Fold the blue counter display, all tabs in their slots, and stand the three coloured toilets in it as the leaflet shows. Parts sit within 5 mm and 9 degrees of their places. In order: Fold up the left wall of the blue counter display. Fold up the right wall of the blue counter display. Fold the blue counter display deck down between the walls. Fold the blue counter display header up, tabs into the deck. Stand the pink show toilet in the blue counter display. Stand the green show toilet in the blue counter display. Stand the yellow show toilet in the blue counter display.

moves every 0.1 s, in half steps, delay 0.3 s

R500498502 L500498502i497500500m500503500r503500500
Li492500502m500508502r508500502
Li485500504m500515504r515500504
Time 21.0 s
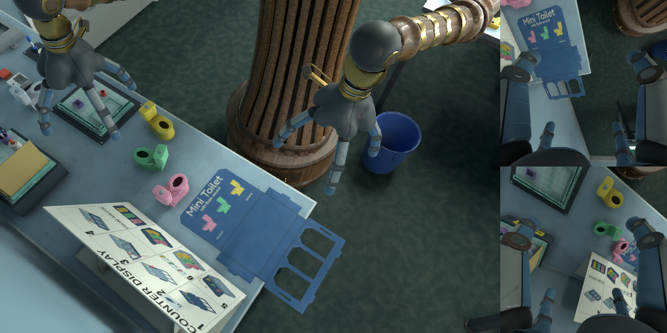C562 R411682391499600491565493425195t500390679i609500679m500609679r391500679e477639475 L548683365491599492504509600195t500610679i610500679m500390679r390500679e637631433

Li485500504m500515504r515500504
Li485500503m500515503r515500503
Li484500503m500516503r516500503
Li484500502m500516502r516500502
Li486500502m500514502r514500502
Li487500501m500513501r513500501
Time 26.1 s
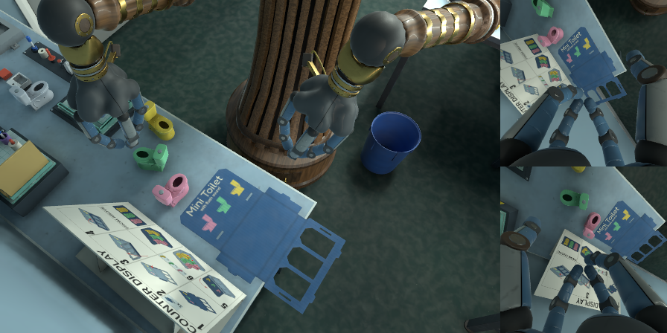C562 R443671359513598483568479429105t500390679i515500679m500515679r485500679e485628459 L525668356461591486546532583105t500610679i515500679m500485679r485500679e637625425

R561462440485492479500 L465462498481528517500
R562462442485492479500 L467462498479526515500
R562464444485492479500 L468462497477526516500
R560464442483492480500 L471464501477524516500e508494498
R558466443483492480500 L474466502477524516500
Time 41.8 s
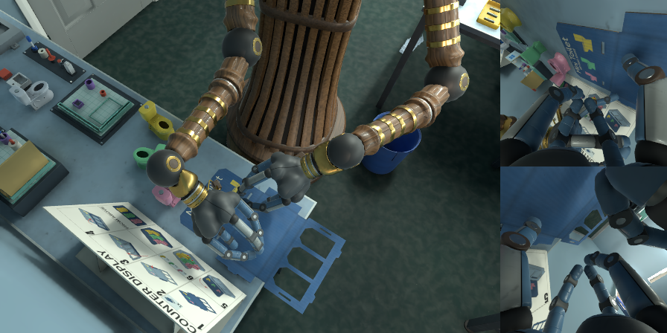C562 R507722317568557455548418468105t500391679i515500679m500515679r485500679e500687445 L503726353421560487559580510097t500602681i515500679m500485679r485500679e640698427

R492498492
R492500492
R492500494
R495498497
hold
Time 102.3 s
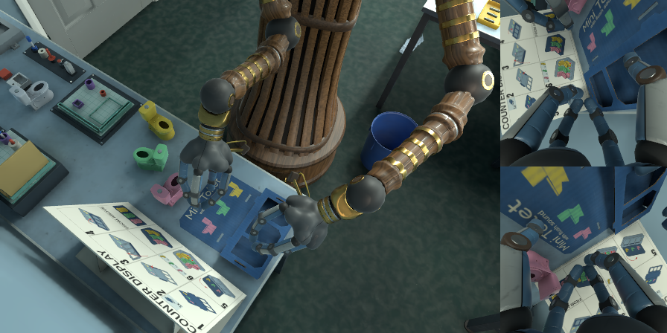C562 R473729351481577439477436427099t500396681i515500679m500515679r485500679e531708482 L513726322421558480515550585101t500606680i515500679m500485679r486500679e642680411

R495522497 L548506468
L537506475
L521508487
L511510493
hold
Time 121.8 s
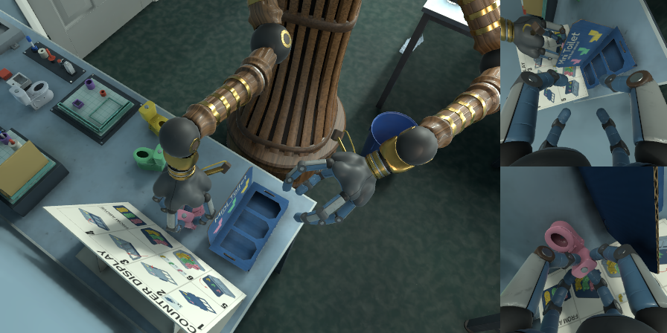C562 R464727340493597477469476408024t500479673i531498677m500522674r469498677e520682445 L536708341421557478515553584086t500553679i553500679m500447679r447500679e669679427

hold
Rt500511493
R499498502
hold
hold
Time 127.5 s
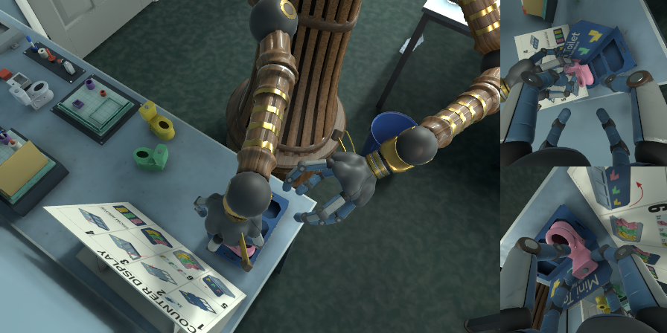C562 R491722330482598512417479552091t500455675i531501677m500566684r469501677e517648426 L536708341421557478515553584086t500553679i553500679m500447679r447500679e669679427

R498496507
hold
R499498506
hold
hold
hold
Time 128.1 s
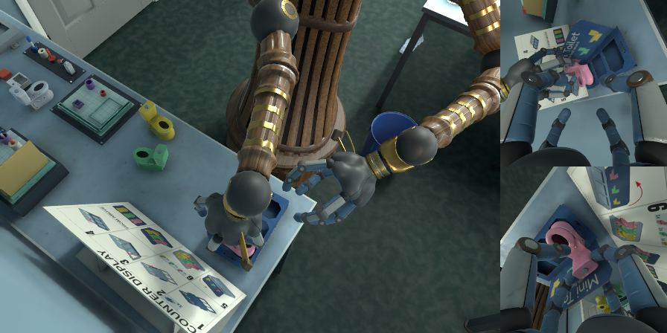C562 R491722330482598512417479552091t500455675i531501677m500566684r469501677e518648426 L536708341421557478515553584086t500553679i553500679m500447679r447500679e669679427

R495500505
R493504506500498500500
R495512505
R499516504
R499518504
R499518504
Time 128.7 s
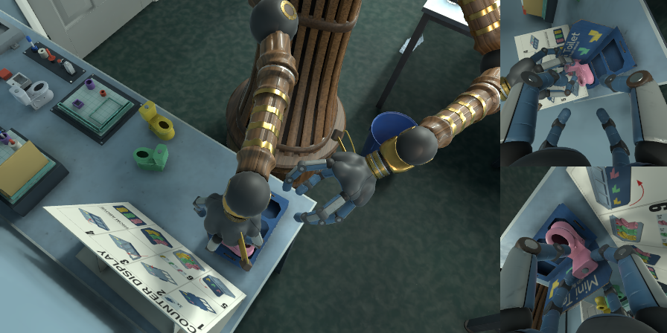C562 R490724331482598512417478551091t500455675i531501677m500566684r469501677e517649426 L536708341421557478515553584086t500553679i553500679m500447679r447500679e669679427

R499520504
R499518504
hold
R499500506
hold
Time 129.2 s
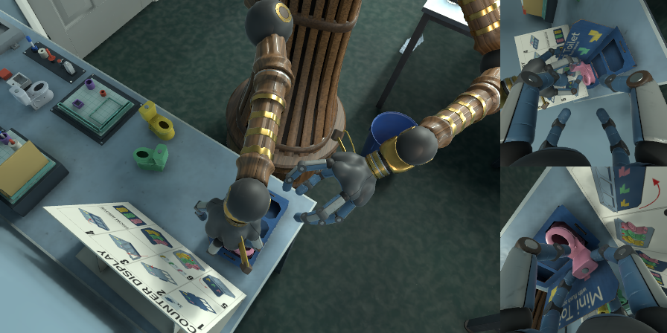C562 R490730330482598512417478551091t500455675i531501677m500566684r469501677e514650426 L536708341421557478515553584086t500553679i553500679m500447679r447500679e669679427

hold
Rt500501504i492500495m500506498r508500495
Ri506500499r494500499
Rm500506497
Rt500500501i506500499m500502498r494500499
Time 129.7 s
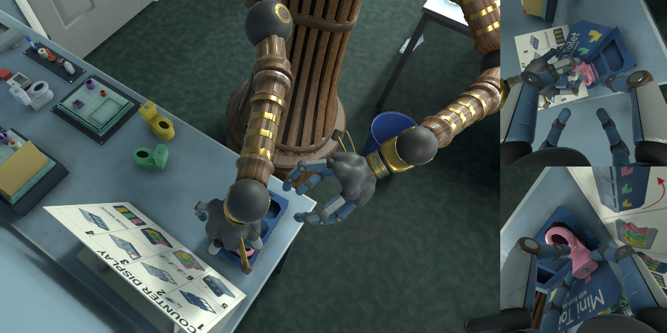C562 R490730330482598512417478551092t500455676i531501677m500566684r469501677e515650426 L536708341421557478515553584086t500553679i553500679m500447679r447500679e669679427

Ri507500500m500499498r493500500
Ri508500502m500497498r492500502
Ri505499502m500496498r495500502
Ri502499502r498500502
hold
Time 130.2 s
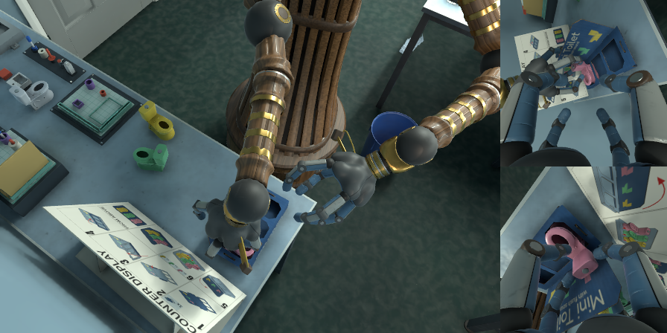C562 R490730330482598512417478551095t500455679i540501676m500570680r460501676e515650426 L536708341421557478515553584086t500553679i553500679m500447679r447500679e669679427

Ri500500501
hold
Rr500499501
R499492504t500494500i508500500m500484500r492499501 L504498507
R502470501t500492500i510500500m500486500r490500500 L533498527
R506442501r491500500 L565498546
R511418502 L580496557e554506569
R507408504500502500500 L578496559
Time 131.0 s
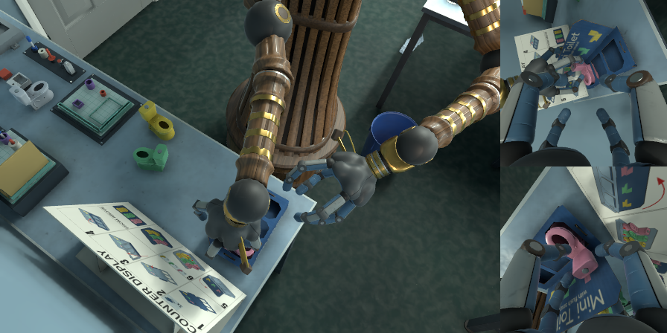C562 R490729330482598512417478551088t500452679i546500679m500560679r454500679e515649426 L537708342421557478515553584086t500553679i553500679m500447679r447500679e671680430

R492416516500510498500 L578498557
R472430529499518496500 L570500553
R459456545499526494500e520502507 L543500533
R450476555498532492500
R448488558500534492500
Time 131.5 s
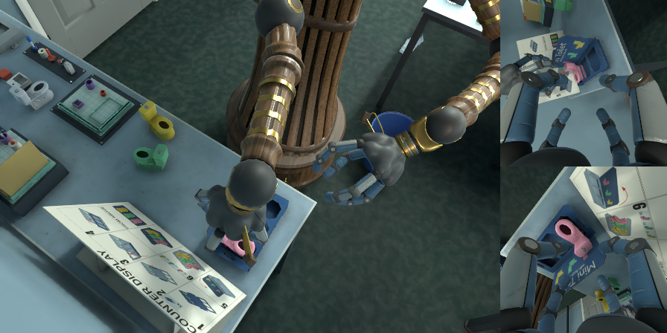C562 R491707331484598511419480555086t500447679i553500679m500553679r448500679e523645427 L559708356421557477514553583086t500553679i553500679m500447679r447500679e685683452

R448494558500536492500 L497498503
R448500558501536494500e506500501
R448504558502536493500e512478497
R451506559504536493500e508466492
R451510559504536493500e504462491
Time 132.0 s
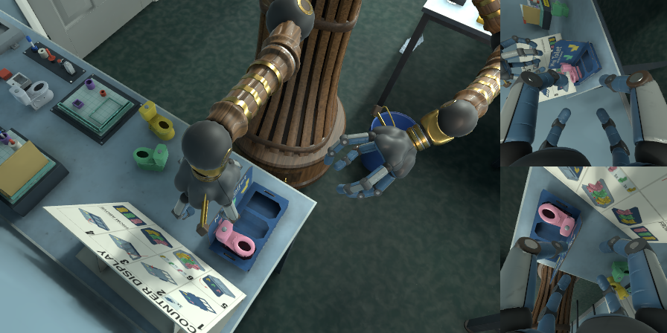C562 R477702347496599512441488580086t500447679i553500679m500553679r448500679e528649430 L562708359421557478515553584086t500553679i553500679m500447679r447500679e686683453

R448512558504534493500e497460488
R448512558507534494500e488466486
R448512558509536494500e480466484
R448512558509534494500e473470484
R448512558507534494500e470486487
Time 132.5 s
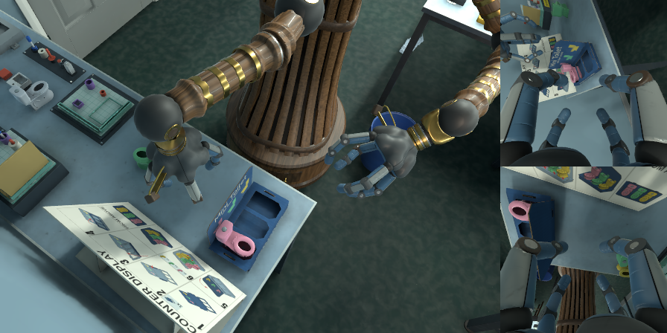C562 R465705361508599513467490594086t500447679i553500679m500553679r448500679e531639428 L563708359421557478515553584086t500553679i553500679m500447679r447500679e686683453

R448512558507534494500e468482485
R448512558509534494500e461474483
R452510557509534494500e459484485
R452514555507532494500e460498489
R457520550505530495500e460488487
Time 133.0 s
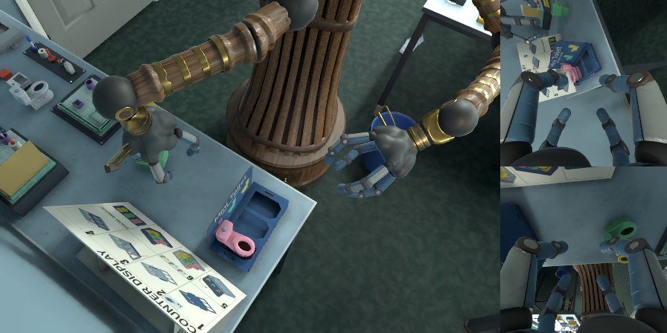C562 R452708377519597515498485599086t500447679i553500679m500553679r448500679e523632424 L563708359421557478515553584086t500553679i553500679m500447679r447500679e686683453

R471536534505520495500e465488490
R487546515e476504495
R496534507
R499510502500500502500
hold
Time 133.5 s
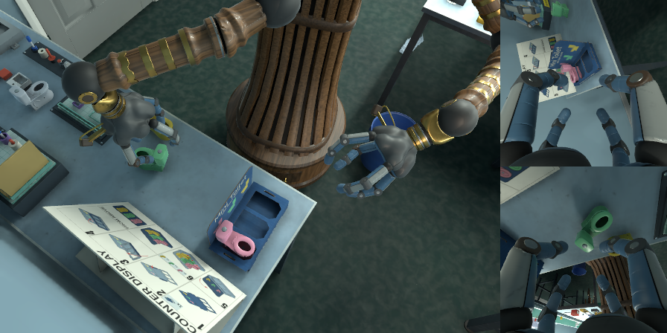C562 R442717388529595514522479595086t500447679i553500679m500553679r448500679e515630422 L562708359421557478515553584086t500553679i553500679m500447679r447500679e686682453

hold
hold
L499498502
R499500502
R498500500
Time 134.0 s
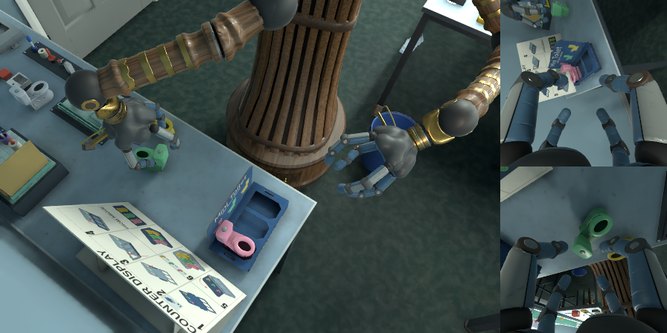C562 R442718388528595515522479595086t500447679i553500679m500553679r448500679e515631422 L563708359421557478515553584086t500553679i553500679m500447679r447500679e686683453

hold
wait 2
R502516501t500506500i495500500m500495500r505500500
R504534501t500512500i489500500m500489500r511500500
R502538501t500512500i489500500m500488500r512500500
R500532502t500512500i488500500m500488500r512500500
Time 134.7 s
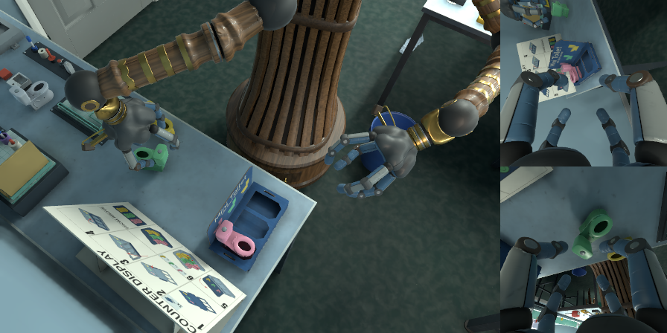C562 R442719388528595515522479595086t500447679i553500679m500553679r448500679e515632422 L563708359421557478515553584086t500553679i553500679m500447679r447500679e686682453

R499530504t500512500i488500500m500488500r512500500
R499526502t500512500i488500500m500488500r512500500
R499514502t500506500i489500500m500489500r510500500
R500504502t500501500i495500500m500499500r506500500
Rt500503499i499500499m500495498r502500499
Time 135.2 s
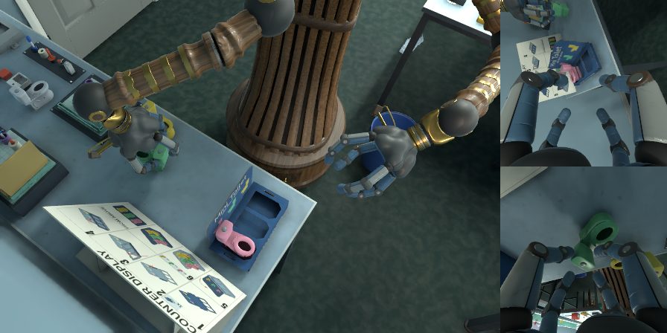C562 R443729388528595515522478595048t500468679i535500679m500535679r466500679e514638423 L563708359421557478515553584086t500553679i553500679m500447679r447500679e686682453

Rt500512495i489500494m500484492r512500494
Rt500519491i479500489m500473487r521500488
Rt500520490i477500488m500470485r523500487
Ri487500493r518500490
R499496502t500518491i489500494m498473487r517500491
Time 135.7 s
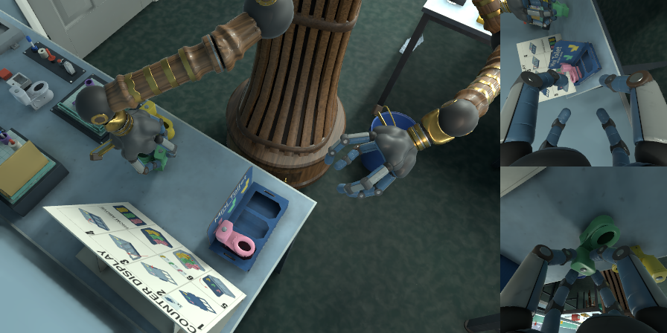C562 R443730388528595515522479595045t500470679i525500676m500534680r475500677e514638423 L563708359421557478515553584086t500553679i553500679m500447679r447500679e686683453

R499480502i490500494r516500491e497484497
R499462502t500517492i490500495m498474488r515500492
R499452502
R499456504m498475488
R499472502
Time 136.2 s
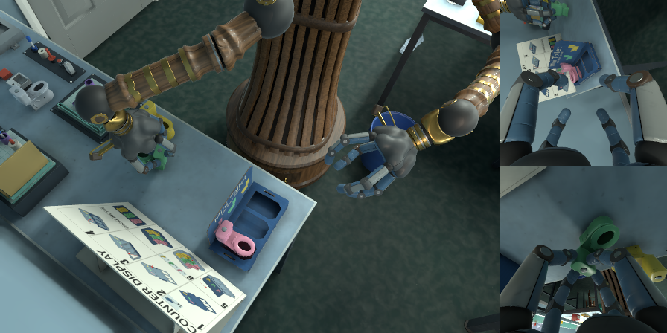C562 R443727388528595515522479595044t500470679i520500674m501534679r476500676e514635422 L563708359421557478515553584086t500553679i553500679m500447679r447500679e686682453

Ri491500495r514500493
Rt500516492r513500493
Rm497476489
Ri506500500r494500500
hold
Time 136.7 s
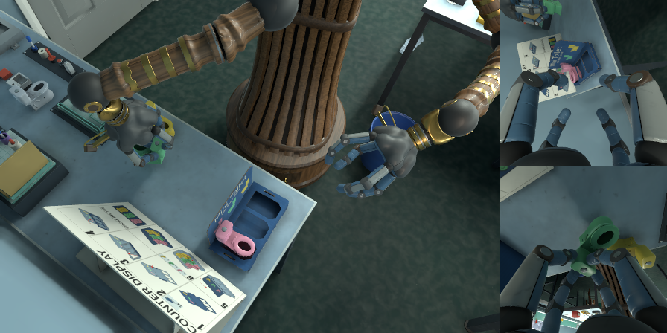C562 R443720388528595515522479595044t500470679i521500674m501534679r476500676e515632422 L563708359421557478515553584086t500553679i553500679m500447679r447500679e686682453

Rm498476489r486500505
Ri506500499m501476488r486500505
Ri506500499r486500504
Ri506500499m503476489r485500504
Ri506500499m502476489r485500503
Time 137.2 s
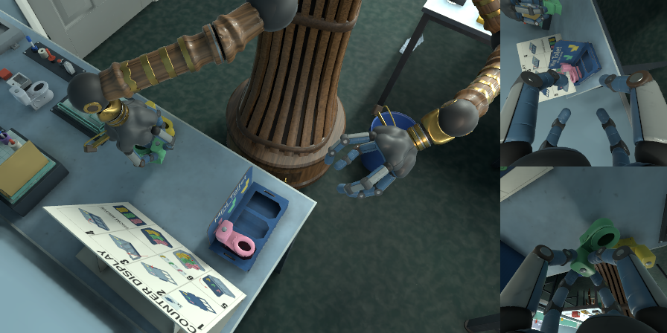C562 R443720388528595515522479595044t500470679i526500674m498534679r467500679e515632422 L563708359421557478515553584086t500553679i553500679m500447679r447500679e686682453

Ri506500499r485500503
Ri506500499r485500502
Ri506500499r485500502
hold
hold
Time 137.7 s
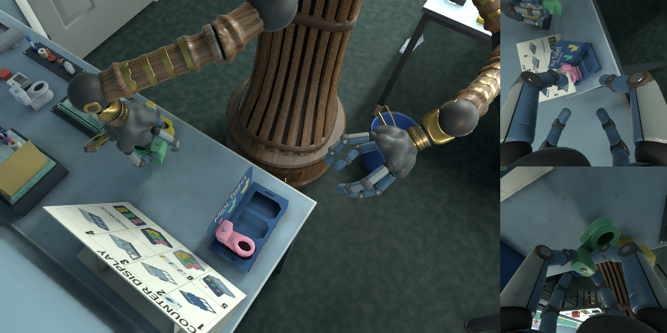C562 R443720388528595515522479595044t500470679i535500672m500534679r443500684e515632422 L563708359421557478515553584086t500553679i553500679m500447679r447500679e686682453

R511488495500484500500
R523478484500468500500
R530474480498462500500e517494502
R528476481498462500500e519492504
R526476481500462500500e517494504
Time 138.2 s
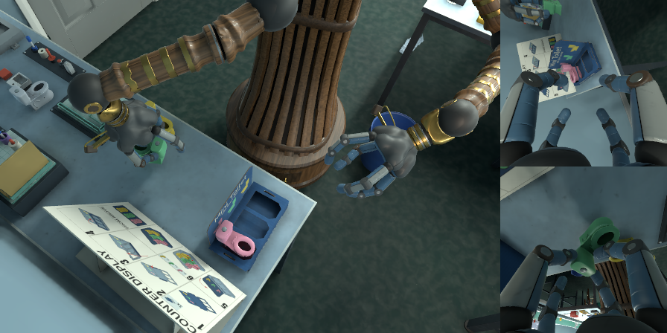C562 R444718386526595517514479597044t500470679i539500671m500534679r433500686e517632422 L562708359421557478515553584086t500553679i553500679m500447679r447500679e686682453

R526476481500464500500e517494504
R527476483500464500500
R527476483500462500500
R529476483500462500500
R528476481500464500500
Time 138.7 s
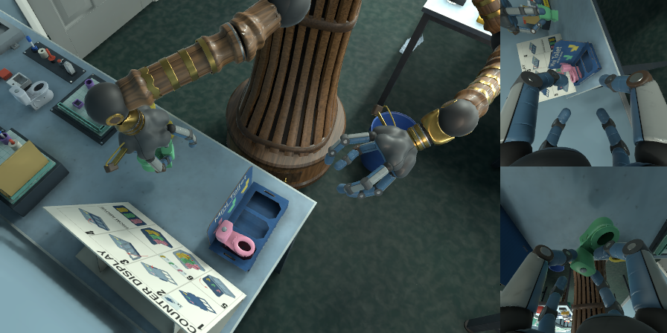C562 R452712381519595524479480596044t500470679i539500671m500534679r433500686e524630424 L563708359421557478515553584086t500553679i553500679m500447679r447500679e686683453

R526476481500464500500
R527476483500464498500e515488504
R527476483498464499500
R527474483498462500500
R529474483500462500500
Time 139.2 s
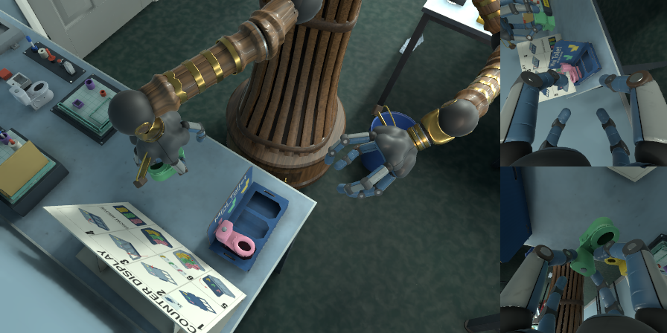C562 R460705374508595530444480580044t500470679i539500671m500534679r433500686e530629426 L563708359421557478515553584086t500553679i553500679m500447679r447500679e686683453

R529476483500464500500
R527476483500464500500e518490508
R527476483498464500500
R526474481498462499500
R527476483500462500500
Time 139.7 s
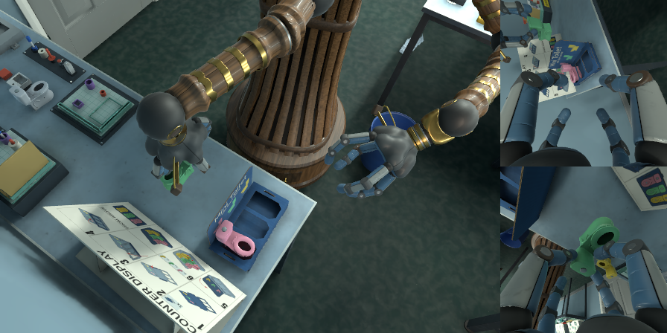C562 R467699370498595530421480558044t500470679i539500671m500534679r433500686e537627428 L563708359421557478515553584086t500553679i553500679m500447679r447500679e686683453

R527476483500464500500
R527476483500464500500e516492508
R527474483498462500500e518484506
R527476485498462499500
R527476485500464498500
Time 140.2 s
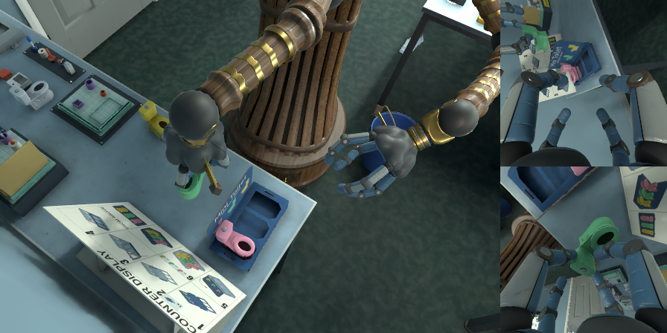C562 R475693364488595527406480526044t500470679i539500671m500534679r433500686e543625431 L563708359421557478515553584086t500553679i553500679m500447679r447500679e686682453

R527476483500464500500
R527480483498464500500
R527484483498462500500
R527490485500462500500e514492507
R527496483500464500500e512496507
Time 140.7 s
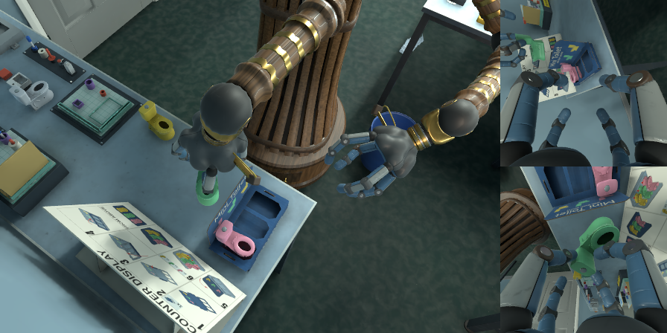C562 R482687358480596521402481491044t500470679i539500671m500534679r433500686e550622435 L563708359421557478515553584086t500553679i553500679m500447679r447500679e686683453

R527498483500464498500e510502506
R525500486500462498500e512502507
R525500486498462499500
R527500485498464500500
R527504485500464500500
